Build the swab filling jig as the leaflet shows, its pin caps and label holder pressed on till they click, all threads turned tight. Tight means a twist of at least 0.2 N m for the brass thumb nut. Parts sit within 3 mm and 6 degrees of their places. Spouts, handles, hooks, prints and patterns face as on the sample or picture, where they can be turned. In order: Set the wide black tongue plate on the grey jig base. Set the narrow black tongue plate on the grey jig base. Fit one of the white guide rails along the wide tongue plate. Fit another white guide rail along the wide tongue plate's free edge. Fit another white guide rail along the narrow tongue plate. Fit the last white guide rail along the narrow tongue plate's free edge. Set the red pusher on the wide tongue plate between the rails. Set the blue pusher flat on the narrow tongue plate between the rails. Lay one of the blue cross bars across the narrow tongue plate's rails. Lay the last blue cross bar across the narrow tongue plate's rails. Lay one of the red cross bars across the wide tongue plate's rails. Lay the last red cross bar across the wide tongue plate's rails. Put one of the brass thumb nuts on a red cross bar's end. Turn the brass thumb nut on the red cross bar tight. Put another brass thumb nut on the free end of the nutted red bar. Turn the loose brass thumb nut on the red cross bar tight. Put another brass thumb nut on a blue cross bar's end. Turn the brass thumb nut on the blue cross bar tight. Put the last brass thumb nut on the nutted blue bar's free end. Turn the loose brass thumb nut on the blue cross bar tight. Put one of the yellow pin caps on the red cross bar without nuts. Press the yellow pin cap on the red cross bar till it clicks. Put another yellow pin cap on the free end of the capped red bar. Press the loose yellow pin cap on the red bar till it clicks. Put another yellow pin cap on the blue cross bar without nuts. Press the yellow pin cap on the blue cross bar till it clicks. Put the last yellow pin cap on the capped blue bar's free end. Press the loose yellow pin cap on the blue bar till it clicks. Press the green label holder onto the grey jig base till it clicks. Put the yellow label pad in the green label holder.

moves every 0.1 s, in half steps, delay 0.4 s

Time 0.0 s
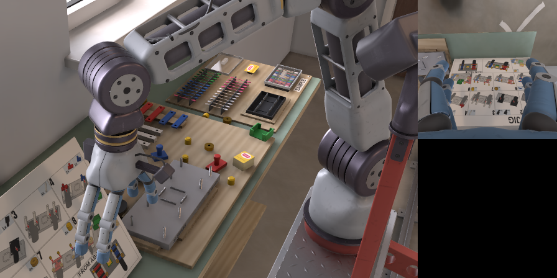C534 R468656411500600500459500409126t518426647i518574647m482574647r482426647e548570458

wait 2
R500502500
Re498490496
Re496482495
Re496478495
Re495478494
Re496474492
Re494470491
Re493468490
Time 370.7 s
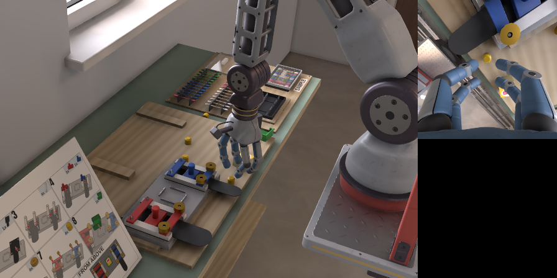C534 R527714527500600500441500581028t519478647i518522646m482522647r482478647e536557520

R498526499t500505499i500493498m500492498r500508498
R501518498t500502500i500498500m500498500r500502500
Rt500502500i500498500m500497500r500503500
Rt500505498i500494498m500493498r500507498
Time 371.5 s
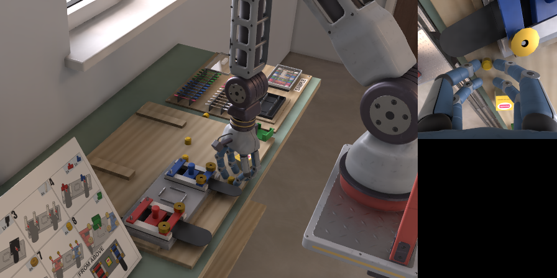C534 R527721528500600500431500573020t519482646i518518646m482517646r482483646e531564524

Rt500509496i500487495m500487495r500513495
Rr500512495
Rt500509497i500488496m500492497
hold
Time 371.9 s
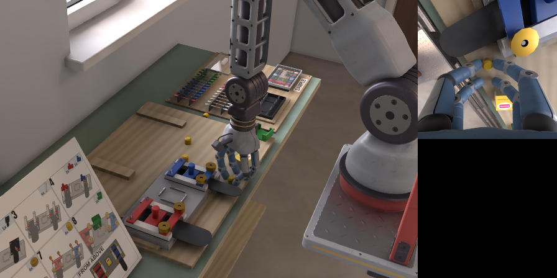C534 R527721528500600500431500573016t519484647i518517646m482515646r482486647e531564524

hold
R500482500i500488495
R500464500
R498452499
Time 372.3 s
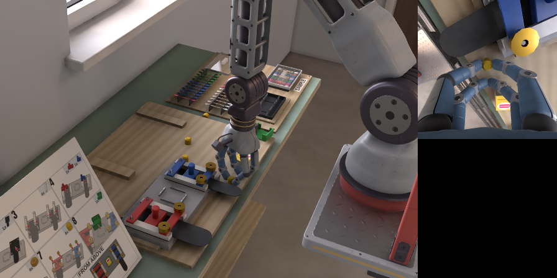C534 R527721528500600500431500573013t519486646i518515646m482506643r482494644e531564524

R494454498500498500500
R489450492500496500500
R470448477500488500500
R449448462500482500500
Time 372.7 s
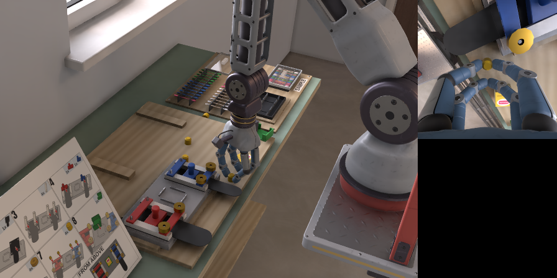C534 R527717527500600500431500573013t519486646i518515646m482506644r482494644e534560522

R430458447500474500500
R422466441500470500500
R415476436498468499500
R415484436497468500500
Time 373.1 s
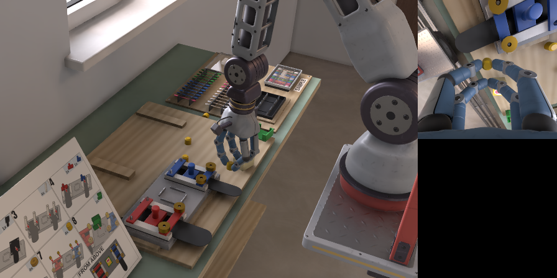C534 R524707525500600500429500570013t519486646i518515646m482506644r482494644e539551514

R415492434499468502500
R415494434499468502500
R412498434500468500500
R412502437500468500500
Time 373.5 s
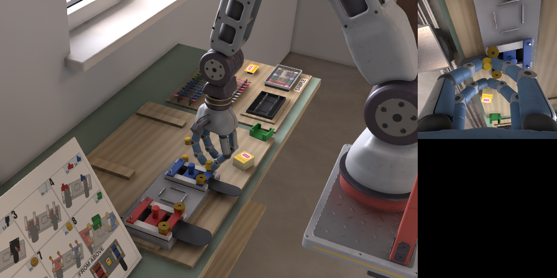C534 R508699514500600500416500554013t519486646i518515646m482506644r482494644e537547500

R414510435499468502500
R417514438499468502500
R424522441499472502500
R434528448500476500500
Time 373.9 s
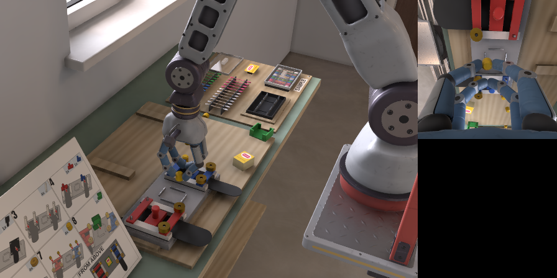C534 R490698500500600500406500533013t519486646i518515646m482506644r482494644e530550489

R452534464500482500500
R473532480499490502500
R489518494499496502500
R497506498
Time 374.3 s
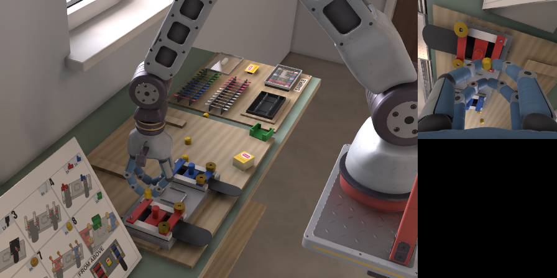C534 R474701487500600500401500512013t519486646i518515646m482506644r482494644e521556481

hold
R500500500
hold
R497502500
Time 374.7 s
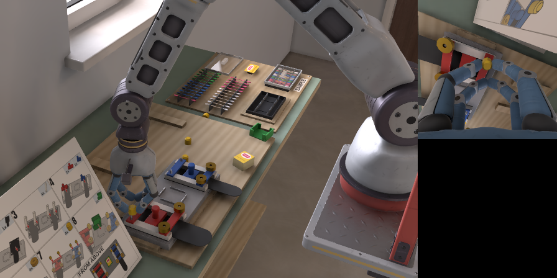C534 R467707482500600500400500503013t519486646i518515646m482506644r482494644e515562478

R497504500
R499508502
R500508500
R500510500
R500510500
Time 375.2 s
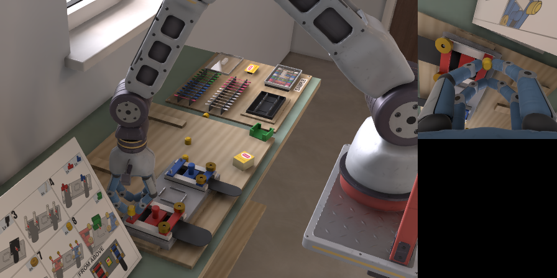C534 R466707482500600500400500503013t519486646i518515646m482506644r482494644e515562478

R502512501
R500510500
hold
hold
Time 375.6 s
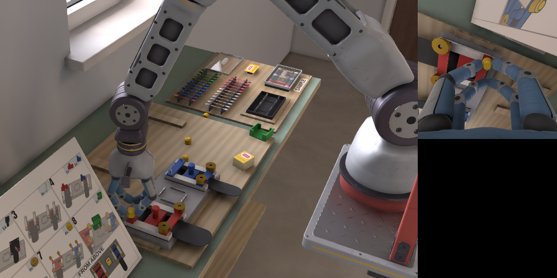C534 R466709482500600500400500503013t519486646i518515646m482506644r482494644e514564478

Ri500489496m500495498
Rt500504498i500495498m500498499r500503499
Rt500499500i500499500m500500501r500499500
Ri500501500m500501500
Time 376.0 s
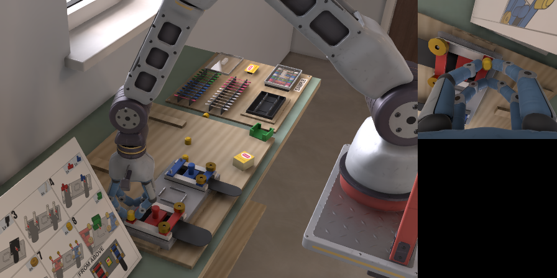C534 R466711482500600500400500503013t519486646i518514646m482506644r482494644e513565478

Rr500499500
Rt500499500i500501500m500501500r500499500
Ri500501500m500502500r500498500
Rt500495500i500505500m500506501r500494501
Rt500493500i500507500m500512502r500488502
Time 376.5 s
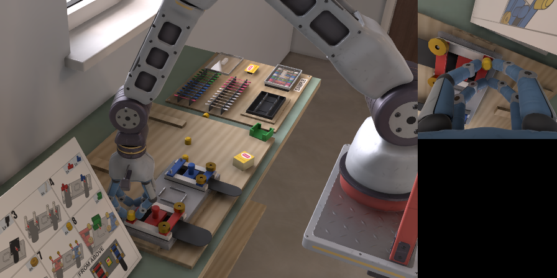C534 R466710482500600500400500503016t519484646i518516646m482507644r482493644e513565478

Rt500495500m500512502r500488502
Ri500503500
Rm500505501r500495501
hold
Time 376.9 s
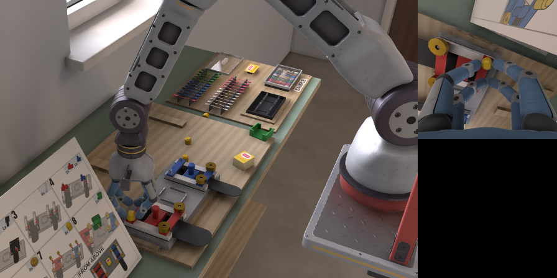C534 R466710482500600500400500503019t519482646i518518646m482510644r482490644e513565478

hold
Rm500501500r500499500
hold
hold
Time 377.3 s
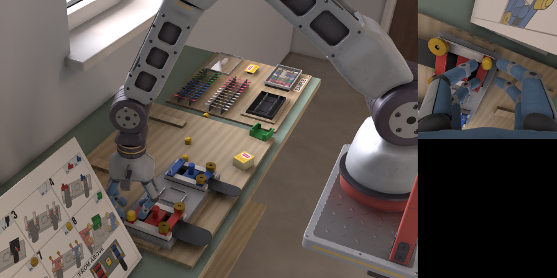C534 R466710482500600500400500503030t519477646i518523646m482521646r482479646e513565478

R500494500
R500490500
R500486500
R500486500
R502480501
R500476500
R500468500
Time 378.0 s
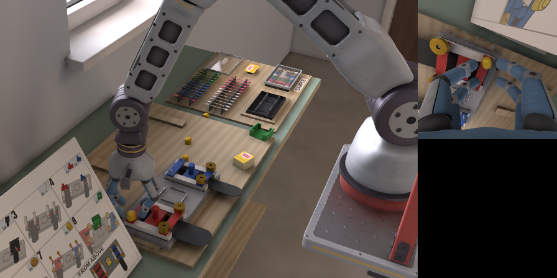C534 R466709482500600500400500503030t519477646i518523646m482523647r482477646e513564478

R500462500
R500458500
R500458500t500501500i500499500m500498500r500501500
R500460500500504500500t500505500i500496500m500495500r500505500
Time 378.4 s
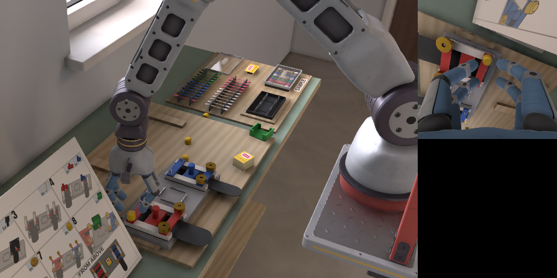C534 R466705482500600500400500503030t519477646i518523646m482523647r482477646e516561478

R500460500500510500500
R498460499500522500500t500505500i500496500m500495500r500505500
R498460499500538500500t500505500i500496500m500495500r500505500
R497466500498548499500t500505500i500496500m500495500r500505500
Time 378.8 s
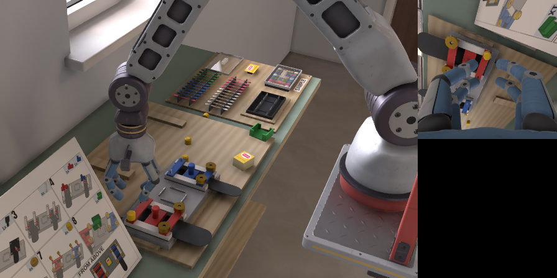C534 R466697482500600500400500503030t519477646i518523646m482522647r482477646e521556478

R497474500498554499500t500505500i500496500m500495500r500505500
R497482500500556500500t500505500i500496500m500495500r500505500
R500486500500558500500t500505500i500496500m500495500r500505500
R500490500500558500500t500505500i500496500m500495500r500505500
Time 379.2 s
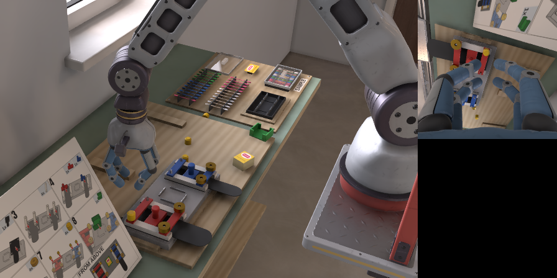C534 R466689482500600500402500518019t519484646i518518646m482517647r482483647e526552477

R500492500500558500500t500505500i500495500m500495500r500505500
R498494499500556500500t500504500i500495500m500495500r500505500
R498496499500556500500i500495500m500496500r500504500
R498498499500556500500i500495500
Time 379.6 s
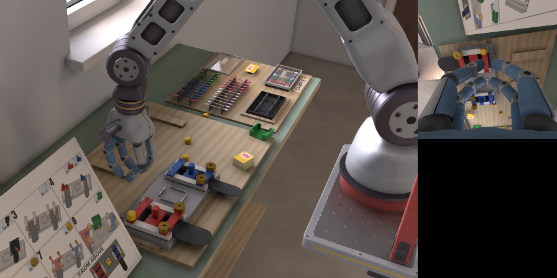C534 R466684482500600500416500555007t519490646i518514646m482511647r482489647e528550477

R498500499500558500500t500502499i500498499m500496498r500504498
R498502499500558500500t500506498i500493497m500491496r500509496
R498504499500556500500t500505498i500495497m500493497r500507497
R497506500500556500500m500493497
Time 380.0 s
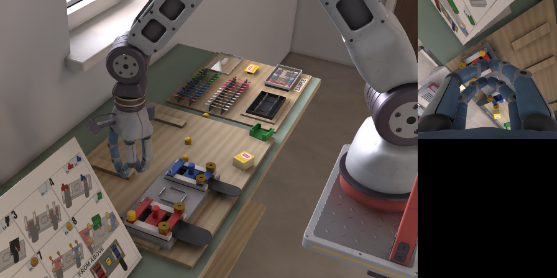C534 R465683482500600500445500584000t519495647i518509647m482507647r482493647e529549477

R497508500500558500500
R500510500500558500500
R500512500500556500500i500495498m500494497
R498516499500556500500t500503498r500506497
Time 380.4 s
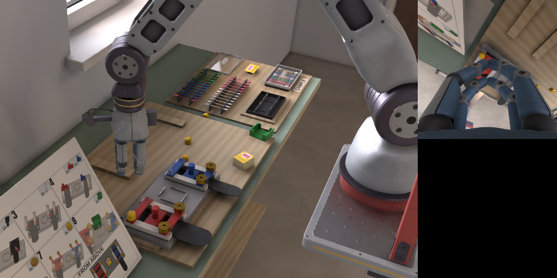C534 R465683481500600500483500599000t519496647i518508647m482506647r482494647e528549477

R498518499500558500500
R498522499500558500500
R497526500500556500500t500503499
R497532500500554500500m500495498r500505498
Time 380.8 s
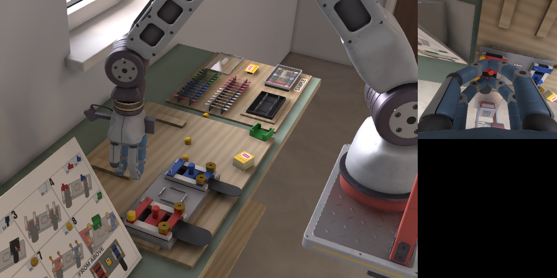C534 R465685482500600500524500597000t519496646i518508646m482506647r482494647e527550477

R500534500500552500500
R500538500500546500500
R498540499499536502500i500496498
R498540499500526500500
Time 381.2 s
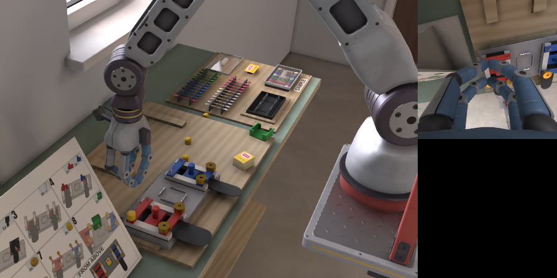C534 R464690481500600500561500580000t519496646i518508646m482506647r482494647e524553477

R500538500500518500500t500502498
R500532500500510500500
R500524500500506500500t500502499r500504498
R500516500m500496497
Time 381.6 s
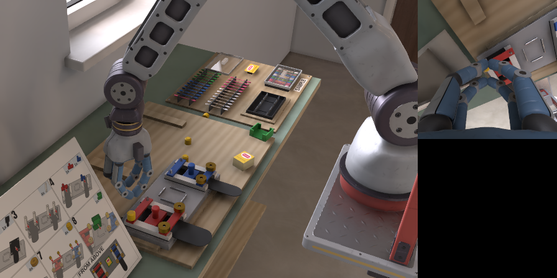C534 R464698481500600500583500556000t519496646i518508646m482506647r482494647e519557478

R500512500
Rm500496498
Rr500504498
hold
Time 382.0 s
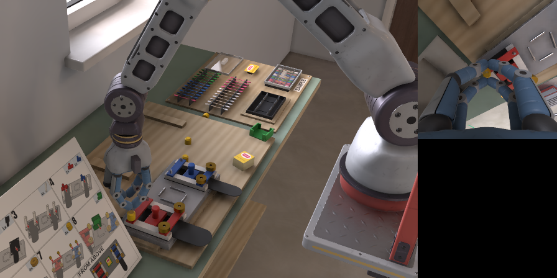C534 R464704481500600500588500548000t519495646i518508646m482506647r482494647e516562478

hold
R500504500
R500508500
R500512500m500496498
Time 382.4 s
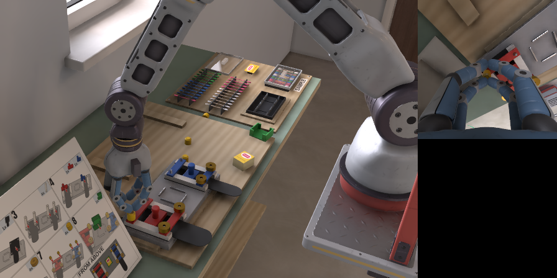C534 R464706481500600500588500548000t519495646i518508646m482507646r482494646e515563478

R500512500
R500512500
R500516500
R502520501r500503499
R502524501
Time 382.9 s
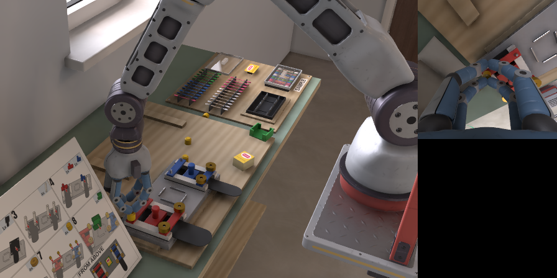C534 R464707481500600500588500548000t519495646i518508646m482507646r482494646e514563478

R503528500502500501500
R503532500
R503536500r500503500
R502538501m500494500
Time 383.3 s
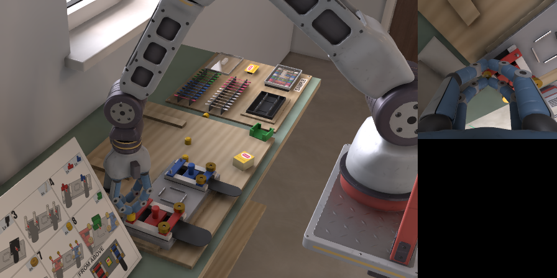C534 R464707481500600500588500548000t519495646i518508646m482508645r482494645e514564478

R502538501
R503538500
Rm500493501r500504501
Rm500492501
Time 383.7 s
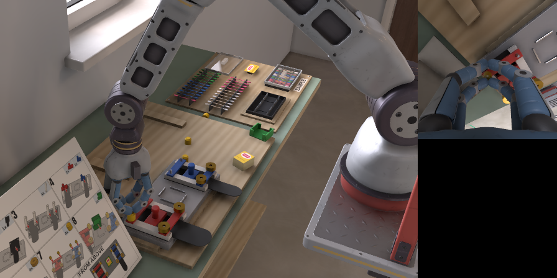C534 R464708481500600499588501548000t519495646i518508646m482509644r482494644e513564478

R503534500
R503518500
R503498502
R507484510
R512474524503502502500t500502499i500497499
R523472552502506501500t500497500i500501500m500500499r500500499
